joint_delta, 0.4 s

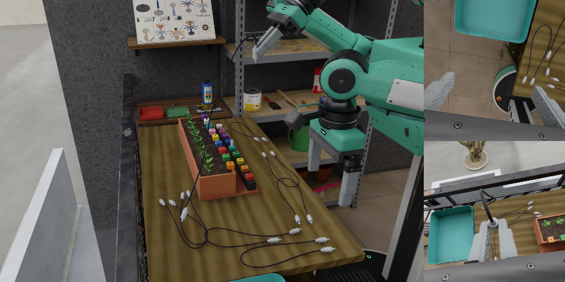R joints 122 10 -85 88 78 -92 78, 616 64 1386, 70 1 -72, 0 -100 -1, 13. L joints 120 58 -106 96 -74 98 -144, 580 382 1200, 0 0 -100, 0 -100 0, 110. Torso joints 684. Base. Camera 902 882 1569, -17 -88 -45, -98 20 -2

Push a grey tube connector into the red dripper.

R479532492638482489599488 L499500500499500499500500
